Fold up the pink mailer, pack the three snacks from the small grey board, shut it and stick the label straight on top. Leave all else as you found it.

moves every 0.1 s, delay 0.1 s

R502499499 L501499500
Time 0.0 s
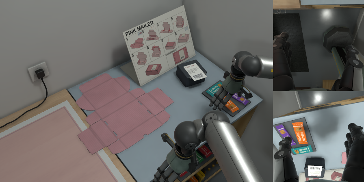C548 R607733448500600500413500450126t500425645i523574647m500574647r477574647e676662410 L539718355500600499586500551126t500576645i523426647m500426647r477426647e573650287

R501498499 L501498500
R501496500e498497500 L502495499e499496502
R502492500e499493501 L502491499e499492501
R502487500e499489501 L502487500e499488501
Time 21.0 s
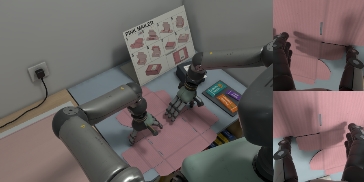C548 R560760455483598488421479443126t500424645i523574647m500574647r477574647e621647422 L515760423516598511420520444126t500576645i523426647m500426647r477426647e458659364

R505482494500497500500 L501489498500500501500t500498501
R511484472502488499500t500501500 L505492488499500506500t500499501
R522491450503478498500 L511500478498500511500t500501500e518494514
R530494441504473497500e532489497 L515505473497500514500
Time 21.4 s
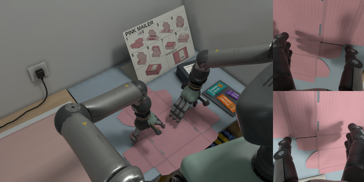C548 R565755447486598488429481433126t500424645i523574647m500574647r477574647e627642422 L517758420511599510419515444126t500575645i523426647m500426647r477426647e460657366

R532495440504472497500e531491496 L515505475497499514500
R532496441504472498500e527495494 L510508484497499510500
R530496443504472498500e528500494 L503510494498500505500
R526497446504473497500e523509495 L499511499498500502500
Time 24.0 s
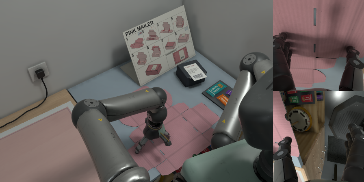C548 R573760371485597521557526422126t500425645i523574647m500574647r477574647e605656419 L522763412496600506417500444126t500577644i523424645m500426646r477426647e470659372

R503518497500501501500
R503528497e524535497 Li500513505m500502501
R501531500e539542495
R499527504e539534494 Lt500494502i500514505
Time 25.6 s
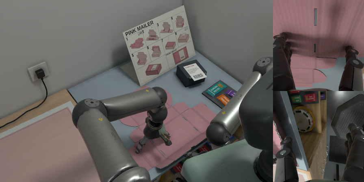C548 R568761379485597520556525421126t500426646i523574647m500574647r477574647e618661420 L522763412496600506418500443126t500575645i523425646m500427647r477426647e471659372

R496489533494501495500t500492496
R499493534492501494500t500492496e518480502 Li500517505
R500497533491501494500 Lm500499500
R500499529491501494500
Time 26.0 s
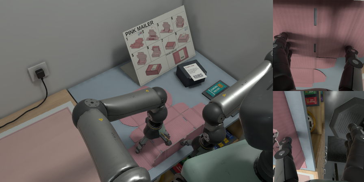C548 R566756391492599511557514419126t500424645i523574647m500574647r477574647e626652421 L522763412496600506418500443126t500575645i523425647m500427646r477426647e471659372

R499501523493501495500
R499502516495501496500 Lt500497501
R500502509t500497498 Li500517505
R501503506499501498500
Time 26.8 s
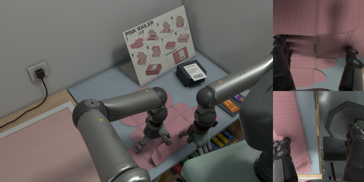C548 R566756400499600501559502419126t500423644i523574647m500574647r477574647e628649421 L522763413496600506418501443126t500575645i523425646m500425646r477426647e471659372

R538493495 Lt500497502
R543498497t500499500 Li500518506
R546504499t500501500e546497489 Li500518506
R541506500t500502501
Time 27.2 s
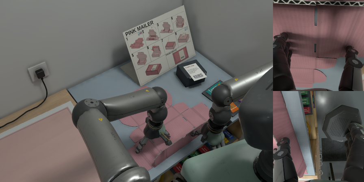C548 R581753399500600501558501418126t500420643i523574647m500574647r477574647e643647419 L522763413496600506418501443126t500576645i523426647m500426646r477426647e471659372

R523503500t500503501
Rt500503501
R499500500 Lt500496501
Rt500501501
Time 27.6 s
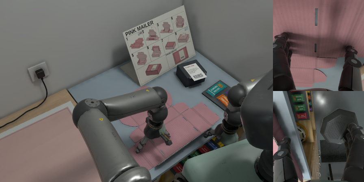C548 R592754399500600500558500418126t500423644i523574647m500574647r477574647e655647415 L522763413496600506418501443126t500576645i523426647m500426646r477426647e470659372

hold
R501500501 Li500518505
R508504508
R517510518
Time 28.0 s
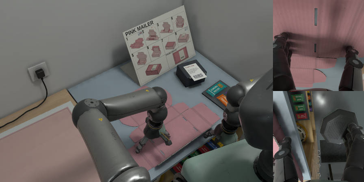C548 R592754399500600500558500418126t500424645i523574647m500574647r477574647e654647415 L522763413496600506418501443126t500576645i523426647m500426646r477426647e470659372

R522513524499499500500 L499514497
R522512524
R514507525
R503500527
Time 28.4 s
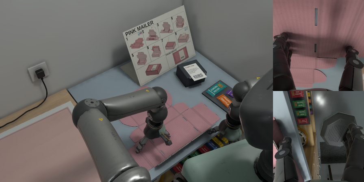C548 R601759408500600499558499419126t500424645i523574647m500574647r477574647e663648411 L522763413497600506418501443126t500576645i523426646m500426646r477426647e470659372

R489494525e488492507
R477492519
R470491508t500499499
R469492497
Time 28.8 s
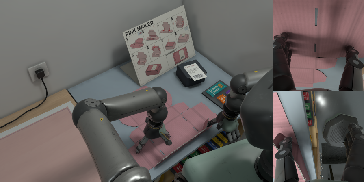C548 R597758418500600499559499419126t500426646i523574647m500574647r477574647e659646413 L522763413497600506418501443126t500576645i523426646m500426646r477426647e470659372

R472495486
R477499477t500498499
R484502475t500498499
R492505478
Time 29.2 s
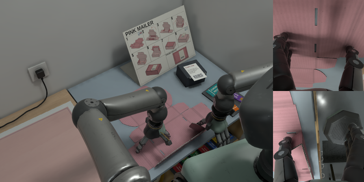C548 R585756413500600499558499419126t500425645i523574647m500574647r477574647e649647417 L522763413497600506418501443126t500576645i523426646m500426646r477426647e470659372

R498504486 Li500518506
hold
R505498511
R509495526
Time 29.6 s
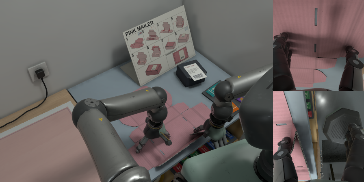C548 R583757407500600500558500419126t500423644i523574647m500574647r477574647e646648418 L522763413497600506418501443126t500576645i523426646m500426646r477426647e471659372

R512490534497506498500t500501500
R514486535494514496500e503488500
R509488540495521496500t500501501e496490502
R504493547499526497500e492496503
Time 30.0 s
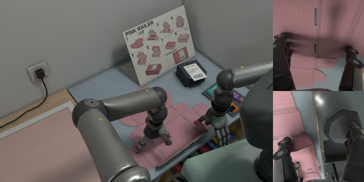C548 R588753419502600495550494414126t500424644i523574647m500574647r477574647e650645417 L522763413497600506418501443126t500576645i523426647m500426646r477426647e470659372

R500498552504529498500e489502504
R499500553507531498500e486504505
R498501552508532498500e482503504
R498502550508532498500
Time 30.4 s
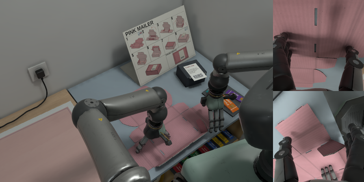C548 R589751441504600497509497400126t500424645i523574647m500574647r477574647e646644418 L522763413497600506418501443126t500576645i523426647m500426646r477426647e470659372

R497502548508531498500
R497502546508531498500
R496502542508531498500
R494502540508531499500
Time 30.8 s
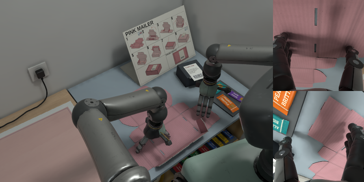C548 R589752463508600505462508408126t500424645i523574647m500574647r477574647e635647421 L522763413497600506418501443126t500576645i523426647m500426646r477426647e470659372

R493502538508531498500
R492502535508530498500
R493502523506520499500
R497501509503508499500
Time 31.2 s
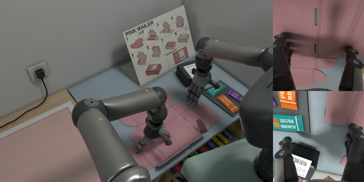C548 R586753480515598511425519437126t500424645i523574647m500574647r477574647e619652421 L522763413497600506418501443126t500576645i523426647m500426646r477426647e470659372

hold
Li500519506
hold
hold
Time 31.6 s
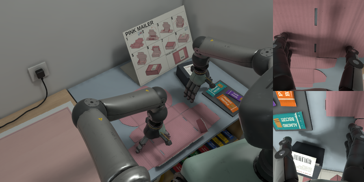C548 R585753482517598512421521443126t500424645i523574647m500574647r477574647e615653421 L522763413497600506418501443126t500576645i523426647m500426646r477426647e470659372

hold
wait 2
R499507499 Li500519505
R497514499
R496517500499499500500
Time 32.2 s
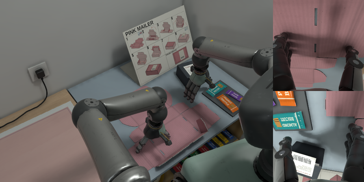C548 R585754482517598513421521443126t500424645i523574647m500574647r477574647e615654421 L522763413497600506418501443126t500576645i523426647m500426646r477426647e470659372

R496514500
R496509497500499500500
R496503496 Li500519506
R496499496
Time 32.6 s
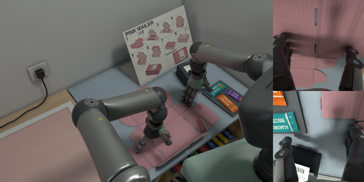C548 R583760482517598512422521442126t500424645i523574647m500574647r477574647e611658420 L522763413497600506418501443126t500576645i523426646m500426646r477426647e471659372

R495499496
R496495497
R497490498i500504499m500504499
R497486498i500505498m500506498
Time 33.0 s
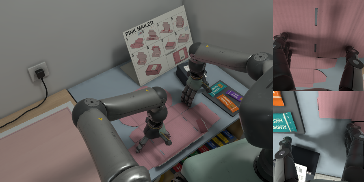C548 R582759481517598512421521442126t500424645i523570648m500570648r477574647e611657420 L522763413497600506418501443126t500576645i523426646m500426646r477426647e470659372

R496485497i500506498m500507498
R494483495i500506497m500507497
R491482493i500507497m500508497
R487483490m500508496
